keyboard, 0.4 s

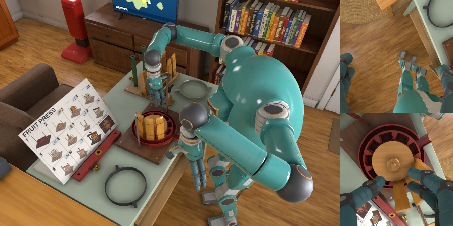R -64 915 980, 3 100 -7, 54 -8 -83, 34, tips 0 -26 146, 12 25 146, -12 25 147. L 60 761 506, -1 100 1, -47 -1 88, 126, tips 0 75 145, 12 -74 147, -12 -74 147. Base. Camera 1129, 0 71 70, 100 0 0

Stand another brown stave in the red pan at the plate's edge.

R> a22 f3 w102 q7 j1 x1
